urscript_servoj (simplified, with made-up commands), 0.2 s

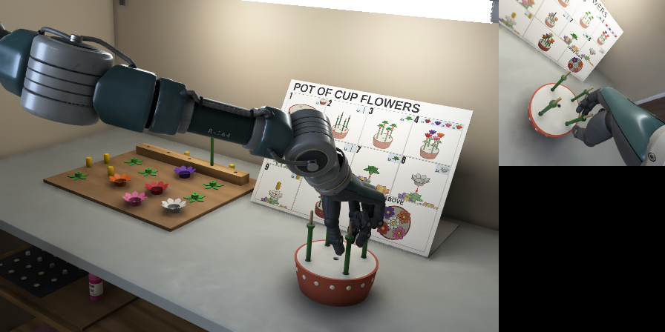R joints 100 117 -115 56 122 -40 -50, 158 -818 114, 1 -10 -99, 88 -47 6, 25, tips 15 27 124, 24 67 125, 6 68 125, -10 40 63, -22 39 59. Torso joints 752. Base. Camera -699 -898 543, 90 26 -34, 29 -96 3
servoj([1.7532, 2.0447, -1.9997, 0.9717, 2.1250, -0.7031, -0.8659])
rq_move(188)
set_thumb([0.015, 0.027, 0.124])
set_index([0.024, 0.067, 0.125])
set_middle([0.006, 0.068, 0.125])
set_ring([-0.010, 0.040, 0.063])
set_little([-0.022, 0.039, 0.059])
set_torso([0.752])
set_base([0.000, 0.000, 0.0000])

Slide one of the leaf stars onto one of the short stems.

servoj([1.7456, 2.0448, -1.9883, 0.9719, 2.1230, -0.7084, -0.8631])
set_middle([0.006, 0.067, 0.125])
set_ring([-0.010, 0.040, 0.065])
set_little([-0.021, 0.039, 0.058])
